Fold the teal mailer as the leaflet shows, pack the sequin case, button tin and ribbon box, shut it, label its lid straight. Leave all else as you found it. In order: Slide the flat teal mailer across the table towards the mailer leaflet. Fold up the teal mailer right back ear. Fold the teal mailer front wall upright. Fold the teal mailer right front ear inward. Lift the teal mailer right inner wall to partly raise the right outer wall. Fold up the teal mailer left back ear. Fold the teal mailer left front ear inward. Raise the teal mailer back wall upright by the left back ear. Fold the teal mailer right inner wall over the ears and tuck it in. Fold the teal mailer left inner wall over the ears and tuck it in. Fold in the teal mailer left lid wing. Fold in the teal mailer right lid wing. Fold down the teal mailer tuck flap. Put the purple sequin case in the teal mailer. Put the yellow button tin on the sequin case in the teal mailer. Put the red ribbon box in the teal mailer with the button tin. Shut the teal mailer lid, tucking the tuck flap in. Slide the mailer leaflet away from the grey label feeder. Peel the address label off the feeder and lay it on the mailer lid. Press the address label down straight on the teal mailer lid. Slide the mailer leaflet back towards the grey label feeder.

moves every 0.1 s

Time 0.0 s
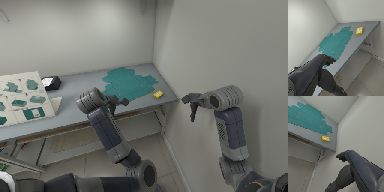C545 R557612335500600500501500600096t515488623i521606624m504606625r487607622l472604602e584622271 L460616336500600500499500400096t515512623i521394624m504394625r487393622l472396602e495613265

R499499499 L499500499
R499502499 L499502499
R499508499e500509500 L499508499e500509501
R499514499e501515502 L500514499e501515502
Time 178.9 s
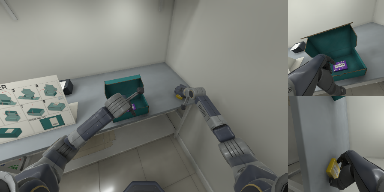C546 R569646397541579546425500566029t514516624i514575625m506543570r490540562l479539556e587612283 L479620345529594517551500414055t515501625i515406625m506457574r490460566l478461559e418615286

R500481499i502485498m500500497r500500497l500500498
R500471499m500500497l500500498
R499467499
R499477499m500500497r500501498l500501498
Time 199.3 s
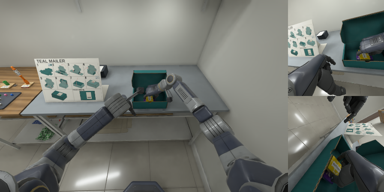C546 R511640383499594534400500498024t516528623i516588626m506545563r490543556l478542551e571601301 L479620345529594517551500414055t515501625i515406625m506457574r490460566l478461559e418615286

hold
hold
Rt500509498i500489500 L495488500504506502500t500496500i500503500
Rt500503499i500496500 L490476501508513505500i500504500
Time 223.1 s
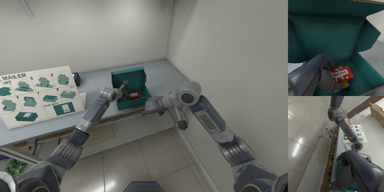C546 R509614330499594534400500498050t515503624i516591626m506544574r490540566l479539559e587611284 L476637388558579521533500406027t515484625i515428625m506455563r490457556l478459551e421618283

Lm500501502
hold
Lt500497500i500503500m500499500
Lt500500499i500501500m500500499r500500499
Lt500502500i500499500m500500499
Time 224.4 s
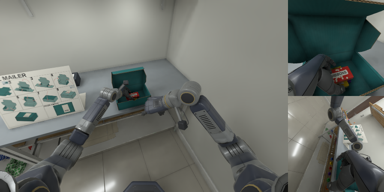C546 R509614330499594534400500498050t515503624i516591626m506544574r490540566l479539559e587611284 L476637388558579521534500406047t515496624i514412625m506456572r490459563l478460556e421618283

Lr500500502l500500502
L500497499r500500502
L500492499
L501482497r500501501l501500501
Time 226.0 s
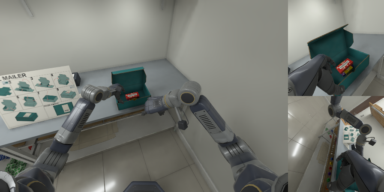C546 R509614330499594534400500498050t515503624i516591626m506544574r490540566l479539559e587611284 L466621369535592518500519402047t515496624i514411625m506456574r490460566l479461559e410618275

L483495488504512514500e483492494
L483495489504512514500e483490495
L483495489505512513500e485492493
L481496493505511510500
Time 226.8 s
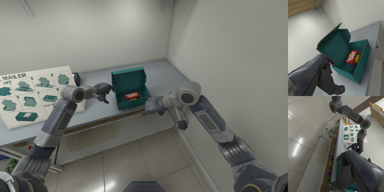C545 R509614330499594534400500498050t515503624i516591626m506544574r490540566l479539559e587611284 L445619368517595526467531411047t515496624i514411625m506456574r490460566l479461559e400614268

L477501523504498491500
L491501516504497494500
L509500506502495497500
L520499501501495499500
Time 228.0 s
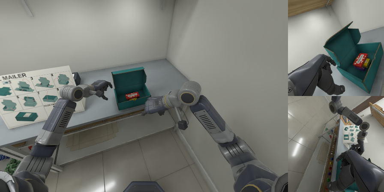C546 R509614330499594534400500498050t515503624i516591626m506544574r490540566l479539559e587611284 L443617373520593530479534409047t515496624i515411625m506456574r490460566l479461559e401614269

L510475481492493508500
L513473480492492509500
L513473479492491509500e494471528
L510479484493493507500
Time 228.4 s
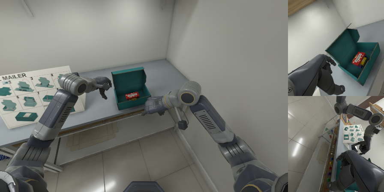C546 R509614330499594534400500498050t515503624i516591626m506544574r490540566l479539559e587611284 L447606364505598520487521403047t515496624i515411625m506456574r490460566l479461559e398605279

L505490492
hold
L500500499500500500500
hold
hold
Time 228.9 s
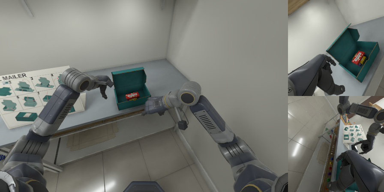C546 R509614330499594534400500498050t515503624i516591626m506544574r490540566l479539559e587611284 L448603362502598518489518402047t515496624i515411625m506456574r490460566l479461559e398602282

hold
hold
L501500499
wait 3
Lm500500501
Lt500504501i501495501m499499512r500501505l500501501
Lt500510500i503490500m498490532r499498527l501502515
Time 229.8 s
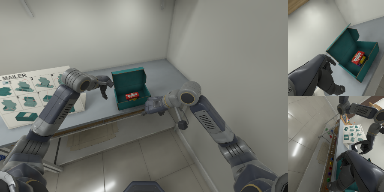C546 R509614330499594534400500498050t515503624i516591626m506544574r490540566l479539559e587611284 L448604362502598518489518402051t515498625i516407626m506457582r490461570l479462560e398602282

Lt500514499i505489500m498461547r496472551l499490538
Lt500512498i505489498m498441537r497440548l494458546
Lm500449517r499442527l491438528
Li501497499m500474502r501460504l495449505
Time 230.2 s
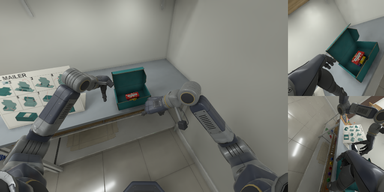C546 R509614330499594534400500498050t515503624i516591626m506544574r490540566l479539559e587611284 L448604362502598517489518402096t515512623i521397625m504399626r487404624l472413609e398602282

Lm500491499r501483498l499475494
Ll500490495
B500500496
B500500484
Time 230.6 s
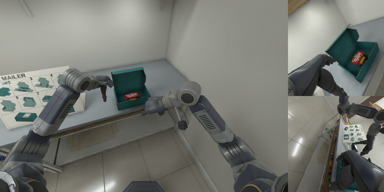C546 R509614330499594534400500498050t515503624i516591626m506544574r490540566l479539559e587611284 L448604362502598518489518402096t515512623i521395625m504394625r488393622l472396603e398602281

Ll500498499 B499501467
B499501451
B499501440
B498502435
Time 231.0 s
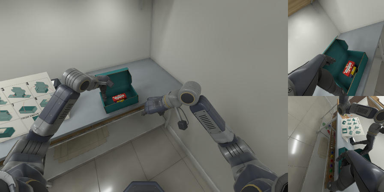C546 R509614330499594534400500498050t515503624i516591626m506544574r490540566l479539559e587611284 L448604362502598518489518402096t515512623i521395625m504394625r488393622l472396602e398602282

B498502436
B499501441
B499501451
B499501465
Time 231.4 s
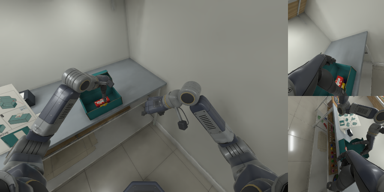C546 R509614330499594534400499498050t515503624i516591626m506544574r490540566l479539559e586611285 L448604362502598517489517402096t515512623i521395625m504394625r488393622l472396602e397602280

B500500481
hold
hold
hold
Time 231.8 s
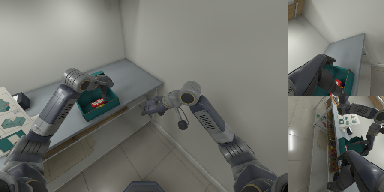C546 R509614330499594534400500498050t515503624i516591626m506544574r490540566l479539559e587611284 L448604362502598517489518402096t515512623i521395625m504394625r488393622l472396602e398602282

hold
hold
L499496500500499500500t500499500i500501500m500501500r500501500l500501500
L493480505497496499500t500491501i500509501m500510500r500509500l500507504
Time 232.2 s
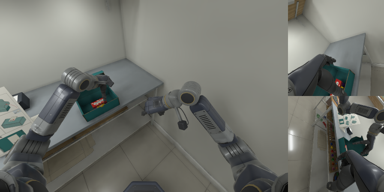C546 R509614330499594534400500498050t515503624i516591626m506544574r490540566l479539559e587611284 L448603362502598518489518402096t515512623i521396625m504394625r488393622l472396602e398602282

L486463509494492499500t500485501i500512500m500512500r500512500l500508504
L483454511494490499500t500485501i500510500m500512500r500511500
L482453511494489498500t500487500i500509499m500512500r500511500l501507503e501458525
L481453511493489498500t500487500i500512500m500512500r500511500l501508503e501454522
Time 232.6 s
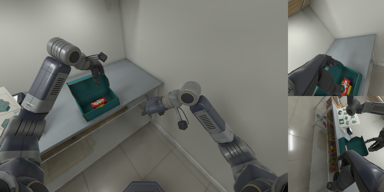C546 R509614330499594534400500498050t515503624i516591626m506544574r490540566l479539559e587611284 L439583367503600507506507400066t515493624i521412625m504411625r488410622l472406607e397586293

L481456511493489499500t500494500i500512500m500512500r500511500l500512502
L480463511494488499500t500495500i500505500m500505500r500510500l500508501
L479474512494488498500t500497500i500504500m500505500r500505500l500505500
L478489513493487498500t500497500r500503500l500504500
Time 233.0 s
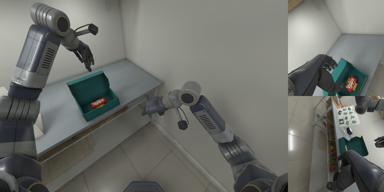C546 R509614330499594534400500498050t515503624i516591626m506544574r490540566l479539559e587611284 L430569373505600497524496403050t515486624i521421625m504421625r488420622l473417609e400569299

L476503514492487499500t499500500i500501500m500501500
L474517515492486499500t500495500i500504500m500502500
L474526516492485499500t500499500i500501500m500501500
L474530516491485498500t501494500i500504500m500502500
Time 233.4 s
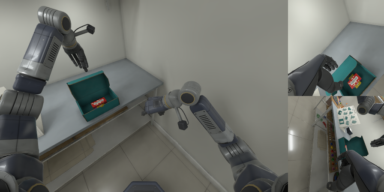C546 R509614330499594534400500498050t515503624i516591626m506544574r490540566l479539559e587611284 L420576378509599487541484410045t515483624i521424625m504422625r488421622l472420609e403566302

L476527514492486498500t500501500i500499500m500499500
L485516508496492500500t500501500m500499500
hold
L500499498i500499500
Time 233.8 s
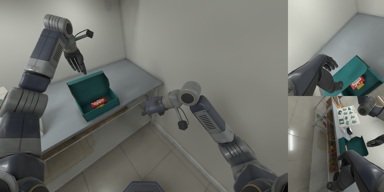C546 R509614330499594534400500498050t515503624i516591626m506544574r490540566l479539559e587611284 L414583382512597480552477418046t515484624i521423625m504422625r488421622l472420609e405565304

hold
hold
hold
L501509499
L501518499500499500500e497509497
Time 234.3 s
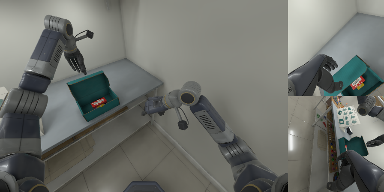C546 R509614330499594534400500498050t515503624i516591626m506544574r490540566l479539559e587611284 L414584382512597481552477418046t515484624i521423625m504422625r488421622l472420609e405567303

L501521498
L501520497
L503519495502500501500
L505517492504500502500
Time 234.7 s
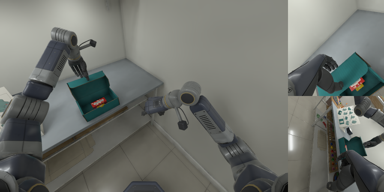C546 R509614330499594534400500498050t515503624i516591626m506544574r490540566l479539559e587611284 L414594382512598482553478418047t515485624i521423625m504422625r488421622l472420609e403573301

L509515487505500503500
L512513483507500505500t500499500
L514512482509500506500
L513513482509500506500
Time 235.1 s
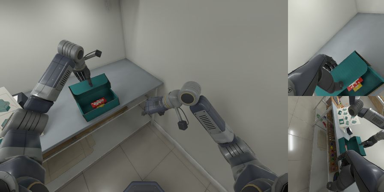C546 R509614330499594534400500498050t515503624i516591626m506544574r490540566l479539559e587611284 L418600377506599490554488417047t515484624i521423625m504422625r488421622l472420609e399583295

L512516483509500506500
L512518484510500507500
L511519485511500507500t499499500e495521482
L510518487510500506500
